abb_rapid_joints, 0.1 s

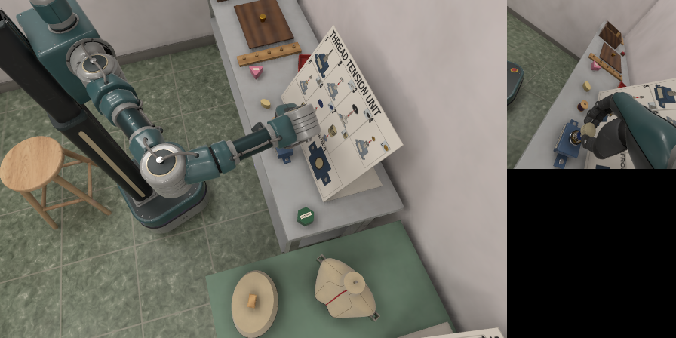R joints 87 91 -86 81 126 -81 -76, 418 -483 903, 0 1 -100, 44 90 1, 16, tips 15 31 124, 24 62 125, 7 62 126, -10 42 56, -22 42 51. Torso joints 592. Base. Camera 82 -878 1690, 22 39 -89, 82 -57 -5
MoveAbsJ [87.1,91.4,-85.9,81.3,126.2,-81.5,-76.5], vmax, fine, tool0;
g_MoveTo 15.9;
Set_thumb [15.2,31.0,124.3];
Set_index [23.9,61.6,124.8];
Set_middle [6.6,62.3,125.6];
Set_ring [-10.1,42.4,55.9];
Set_little [-21.8,41.7,50.8];
Set_torso [591.6];
Set_base [0.0,0.0,0.0];

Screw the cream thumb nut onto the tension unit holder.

MoveAbsJ [87.0,90.9,-85.7,80.3,126.0,-82.4,-78.1], vmax, fine, tool0;
g_MoveTo 1.1;
Set_thumb [16.3,50.1,118.2];
Set_index [22.3,54.7,122.9];
Set_middle [5.9,51.9,121.3];
Set_ring [-10.4,42.6,55.8];
Set_little [-21.3,41.5,50.9];
Set_base [0.0,0.1,0.0];
